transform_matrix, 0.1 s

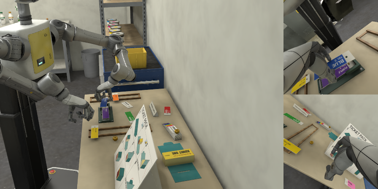R 474 -329 192, 3 -1 -100, 94 35 2, 28, tips 15 20 122, 17 82 123, 7 47 80, -11 43 71. L 419 116 83, -2 4 -100, 96 28 -1, 19, tips 16 -26 122, 18 -74 124, 7 -48 68, -11 -47 60. Base. Camera 1031 -1451 856, -21 89 -40, 98 22 -2
right matrix: -0.353 0.935 0.025 0.474 0.935 0.354 -0.011 -0.329 -0.019 0.020 -1.000 0.192; gripper: 0.028; thumb: 0.015 0.020 0.122; index: 0.017 0.082 0.123; middle: 0.007 0.047 0.080; ring: -0.011 0.043 0.071
left matrix: -0.281 0.960 -0.018 0.419 0.959 0.281 0.040 0.116 0.043 -0.006 -0.999 0.083; gripper: 0.019; thumb: 0.016 -0.026 0.122; index: 0.018 -0.074 0.124; middle: 0.007 -0.048 0.068; ring: -0.011 -0.047 0.060
base: 0.000 0.000 0.000

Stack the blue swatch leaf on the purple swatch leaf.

right matrix: -0.353 0.935 0.025 0.474 0.935 0.353 -0.013 -0.329 -0.021 0.019 -1.000 0.192; thumb: 0.014 0.020 0.122; ring: -0.010 0.043 0.071
left matrix: -0.353 0.935 -0.031 0.406 0.935 0.354 0.028 0.105 0.037 -0.019 -0.999 0.083; gripper: 0.004; thumb: 0.017 -0.036 0.120; index: 0.020 -0.062 0.120; middle: 0.007 -0.049 0.069
